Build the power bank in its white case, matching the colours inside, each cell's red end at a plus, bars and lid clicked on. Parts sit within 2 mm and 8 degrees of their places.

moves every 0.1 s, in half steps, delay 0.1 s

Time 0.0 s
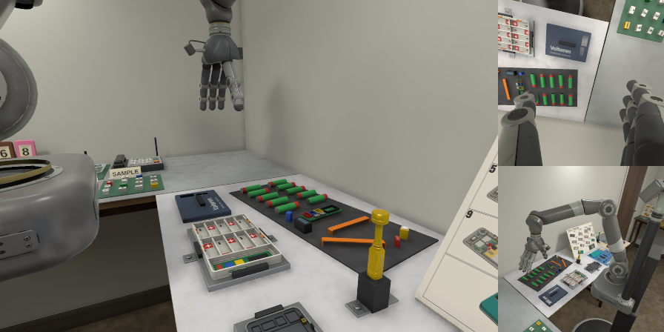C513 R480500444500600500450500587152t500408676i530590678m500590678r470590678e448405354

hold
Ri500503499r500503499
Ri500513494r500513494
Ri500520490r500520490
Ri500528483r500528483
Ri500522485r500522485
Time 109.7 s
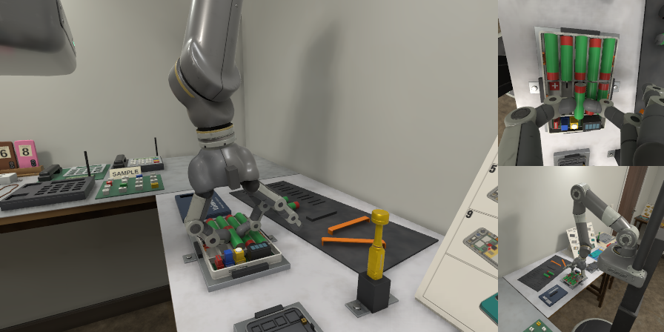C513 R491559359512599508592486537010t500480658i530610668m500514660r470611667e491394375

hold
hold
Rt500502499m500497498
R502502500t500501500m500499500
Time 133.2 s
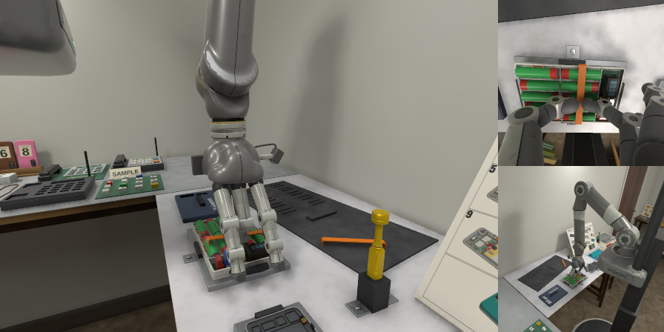C513 R490558358501600497538497407004t500485657i530611668m500512660r470611667e494390366

hold
R500504500t500501500m500498499
R500504502t500500501m500499500
Rt500498500m500501500r500501499
Rt500497500m500503500
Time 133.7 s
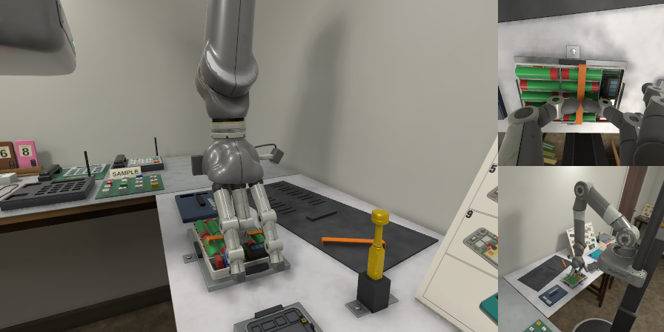C513 R490558358500600497538497407004t500485657i530611668m500512660r470610668e494390366

Rt500495500m500505500
Rt500495500
R500490500t500498500i500503498m500504500r500502499
R500480498498500500500t500499501i500508494r500508495
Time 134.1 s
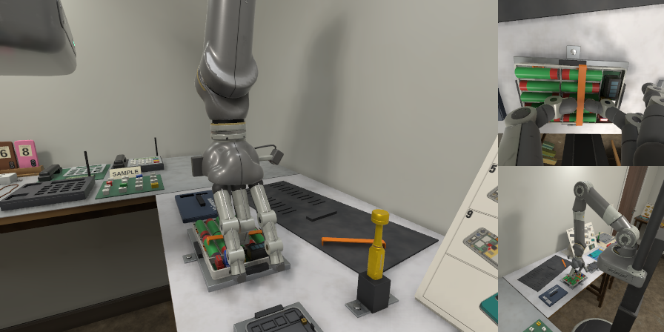C513 R490558359501600497538497407013t500480657i530611668m500516659r470611667e494389366

R504484487492500497500i500511492m500502501r500510493
R511492476485500493500i500510493r500509493
R510500479487500494500i500507495r500505495
R506506489493500495500r500503497
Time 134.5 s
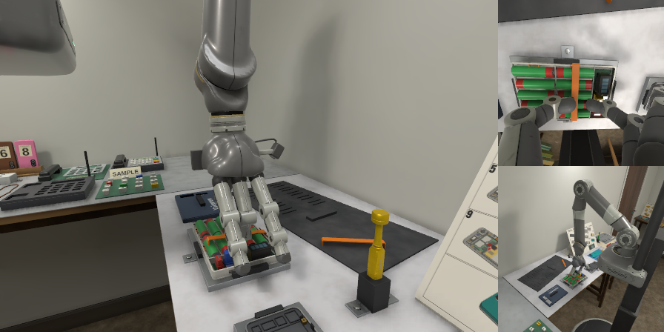C513 R492555355504599490538489408015t500480658i530623659m500518660r470622660e488388373

R503512494496500497500r500503497
R500518498i500501499r500503497
R500520500t500499501i500501499
R500522498r500503497
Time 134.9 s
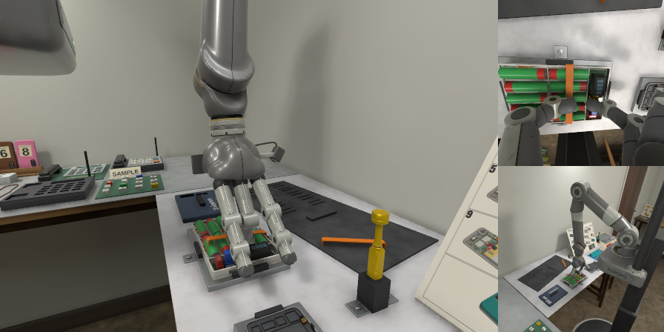C513 R492557354505599488537487408014t500481656i530624658m500518660r470621661e488390375

R501524496t500496505r500503497
R501528494t500495507r500503497
Rt500493509
Rt500492510r500506495
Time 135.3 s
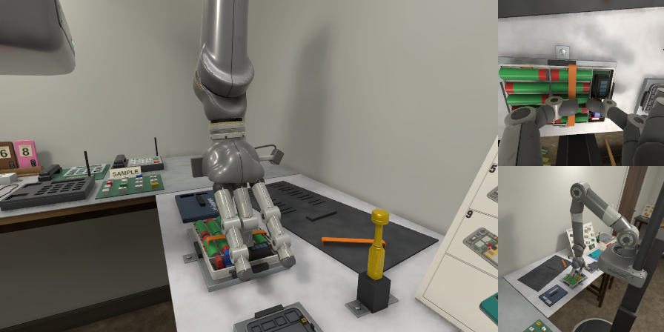C513 R492558355505599489538488408011t500484651i530624657m500518660r470618663e489391374

Rt500490512
Rt500489513r500505496
R503526492t500488514r500503497
R503530492t500487514
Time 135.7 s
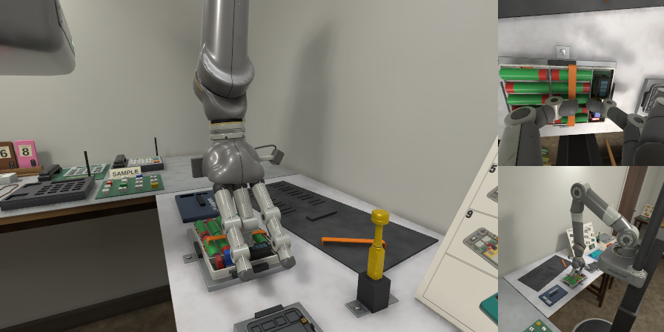C513 R492558355505599490538489408011t500484651i530625657m500518660r470623658e490391374

R503536492t500486515
Rt500485516
R504536491t500483517
hold
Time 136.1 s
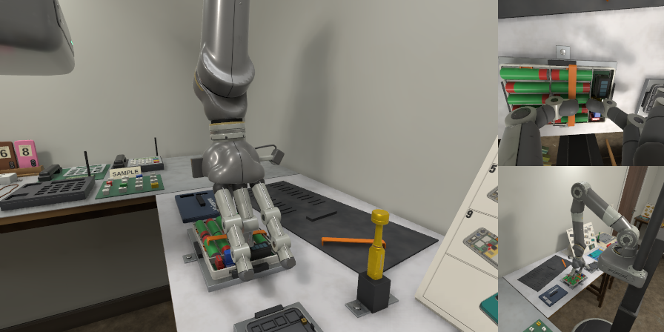C513 R492558355505599490538489408011t500484651i530625657m500518660r470624657e490391373

hold
Rt500482517
Rt500482517
R503534492t500478517m500503500
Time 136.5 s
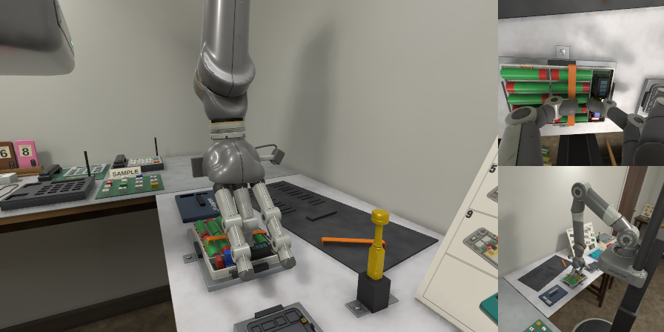C513 R492558355505599491538490408012t500484653i530625657m500518660r470624657e490391372

R501518496496500499500
R498500502500500500500t500477517
R497496506t500478514
R497496508t500479510
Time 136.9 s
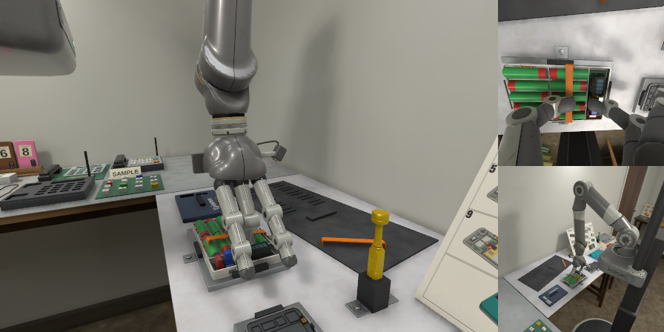C513 R493555354504600492537491408021t500477662i530625657m500521660r470624657e490388369

R495496507
R497498508498500502500t500486505
R499500514500500510500t500491502
R502502521501502516500t500507494
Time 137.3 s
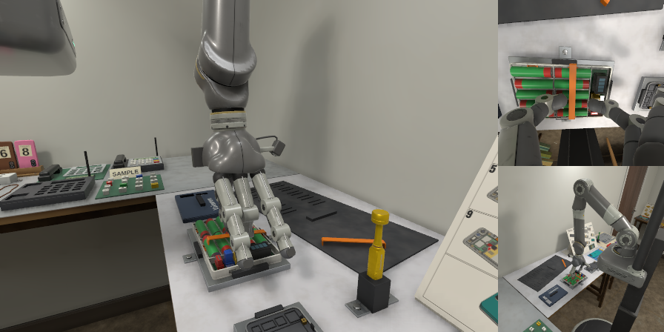C513 R492554356502600491538491408036t500462668i530625657m500521660r470624657e488387370

R503506517502502513500t500514491
R502510509t500514492
R500508502502500502500t500509495
hold
